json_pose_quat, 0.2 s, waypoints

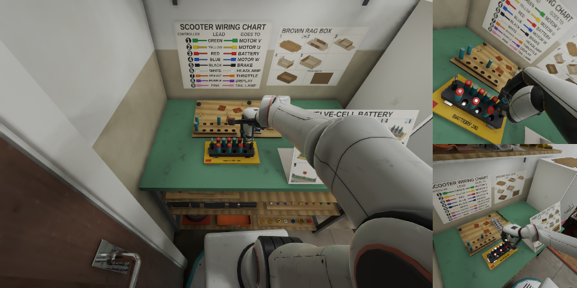R 525 -5 96, 4 2 -100, 100 -5 4, 7, tips 21 54 176, 34 84 178, 9 79 177, -14 61 79, -31 59 72. Base. Camera 19 152 635, 66 -3 -75, -5 -100 0
{"arm": {"position": [0.525, -0.005, 0.096], "rotation": [0.005, 0.726, 0.688, 0.023], "gripper": 0.007, "thumb": [0.021, 0.054, 0.176], "index": [0.034, 0.084, 0.178], "middle": [0.009, 0.079, 0.177], "ring": [-0.014, 0.061, 0.079], "little": [-0.031, 0.059, 0.072]}, "base": [0.000, 0.000, 0.000]}

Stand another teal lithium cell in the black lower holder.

{"arm": {"position": [0.525, -0.005, 0.099], "rotation": [0.001, 0.725, 0.687, 0.052], "gripper": 0.000, "thumb": [0.023, 0.063, 0.173], "index": [0.032, 0.076, 0.176], "middle": [0.009, 0.077, 0.176], "ring": [-0.015, 0.061, 0.079], "little": [-0.030, 0.059, 0.073]}}
